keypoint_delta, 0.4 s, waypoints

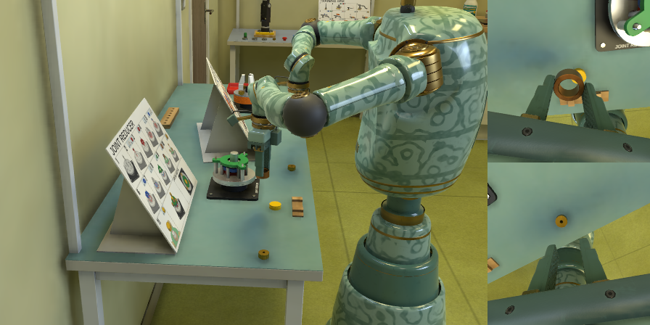R 175 578 1724, 0 100 1, 33 -1 95, 29. L 61 593 1424, 0 100 0, 38 0 92, 37. Base. Camera 1538, 1 37 93, 100 -2 0

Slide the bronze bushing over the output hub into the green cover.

R500500500500500500500500500 L442474598493500494506500511 B500500500
